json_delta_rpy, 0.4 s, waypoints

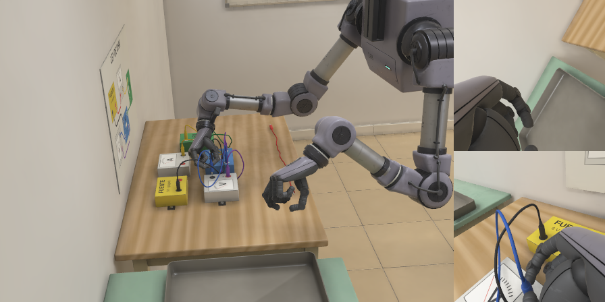R 565 -178 76, -37 60 -71, 91 37 -16, 0, tips 14 35 108, 22 55 110, 5 45 63, -12 43 55, -28 40 50. L 463 362 208, 20 38 -90, -96 24 -11, 10, tips 15 -29 108, 22 -64 110, 5 -43 74, -11 -40 66, -27 -38 59. Base. Camera 753 1491 918, -13 -90 -42, -98 17 -6

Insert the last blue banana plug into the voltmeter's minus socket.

{"right": {"position": {"x": 0.4, "y": 1.0, "z": -3.1}, "thumb": {"thumb_x": 1.9, "thumb_y": 7.2, "thumb_z": -3.0}, "index": {"index_x": -1.0, "index_y": -8.0, "index_z": -5.0}, "middle": {"middle_x": 0.0, "middle_y": -0.3, "middle_z": 0.6}, "ring": {"ring_x": 0.2, "ring_y": -0.7, "ring_z": 0.6}, "little": {"little_x": 0.3, "little_y": -0.3, "little_z": 0.1}}, "left": {"position": {"x": 0.4, "y": -0.4, "z": 0.1}, "thumb": {"thumb_x": 0.1, "thumb_y": 0.6, "thumb_z": -0.1}, "index": {"index_x": 0.0, "index_y": -0.3, "index_z": -0.7}, "middle": {"middle_x": 0.0, "middle_y": 0.8, "middle_z": -0.4}, "ring": {"ring_x": -0.2, "ring_y": 0.0, "ring_z": 0.1}, "little": {"little_x": -0.1, "little_y": -0.2, "little_z": 0.5}}, "base": {"forward": 0.1, "left": -0.1, "turn_left": 0.0}}
